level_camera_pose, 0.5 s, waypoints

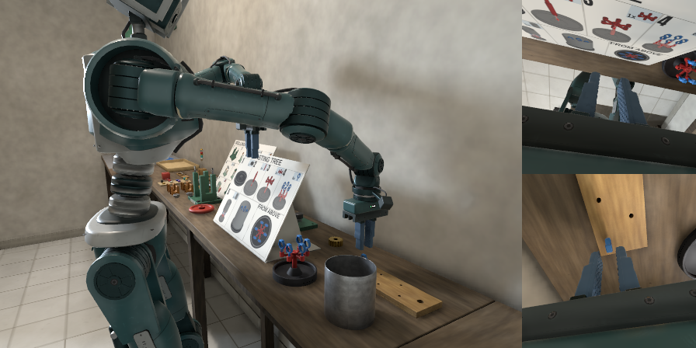R 259 351 840, 0 100 1, -89 0 -46, 20. L -30 138 1053, 1 100 0, 47 -1 -89, 25. Base. Camera 425, 0 19 98, 100 2 0
R565588460500600501411500454020 L493535513501600500547499411025 B500500500

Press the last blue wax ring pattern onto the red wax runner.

R565595460500600501411500454020
